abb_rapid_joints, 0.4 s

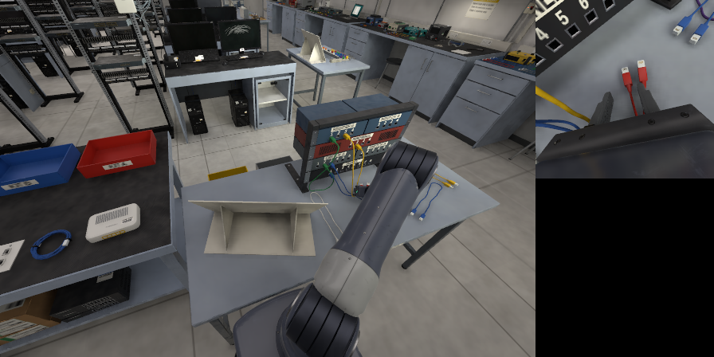R joints 58 67 71 88 21 -112, 476 -518 18, 63 -33 -71, -45 -89 1, 45. Torso joints 525. Base. Head -20 45. Camera 17 124 753, 66 -24 -71, -34 -94 0
MoveAbsJ [58.2,67.2,71.5,88.4,21.3,-111.8], vmax, fine, tool0;
g_MoveTo 45.4;
Set_torso [524.8];
Set_base [0.0,0.0,0.0];
Set_head [-20.1,45.0];

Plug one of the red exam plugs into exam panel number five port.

MoveAbsJ [58.6,66.4,69.6,81.4,21.8,-104.5], vmax, fine, tool0;
g_MoveTo 25.5;
